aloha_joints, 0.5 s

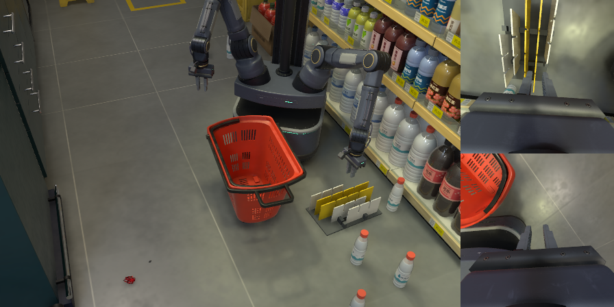R joints 5 3 -14 121 -24 52 -5, 321 -340 485, 0 0 -100, 0 -100 0, 24. L joints 35 55 4 92 -44 29 -45, 440 403 217, 0 0 -100, -77 -64 0, 20. Torso joints 32. Base. Camera 2052 240 1664, -73 -19 -66, -25 97 0
[0.604, 0.955, 0.065, 1.604, -0.768, 0.511, -0.780, 0.18, 0.083, 0.044, -0.246, 2.114, -0.411, 0.910, -0.084, 0.22, 0.032, 0.000, 0.000, 0.000]

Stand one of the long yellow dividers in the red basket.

[0.589, 1.227, 0.013, 1.402, -0.797, 0.430, -0.750, 0.18, 0.083, 0.044, -0.246, 2.115, -0.412, 0.909, -0.084, 0.22, 0.032, 0.000, 0.000, 0.000]
